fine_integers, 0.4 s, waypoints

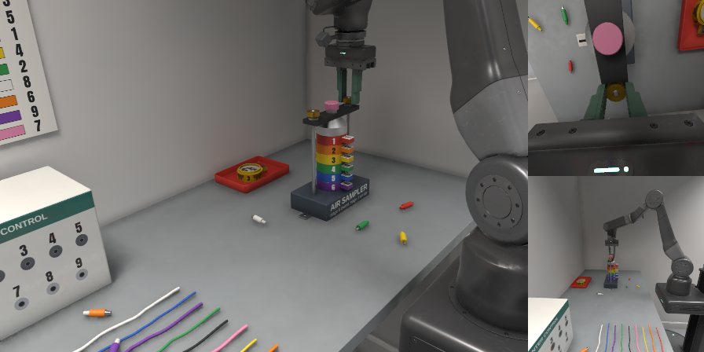R 526 -263 1048, 0 0 -100, 100 -4 0, 27. Base. Camera -73 635 1323, 65 -65 -40, -72 -69 -5
52581,-26289,104777,-22639,-21745,36,2666,0,0,0

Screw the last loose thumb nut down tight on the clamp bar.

52606,-26304,104793,-28996,-11993,45,16,-13,4,1
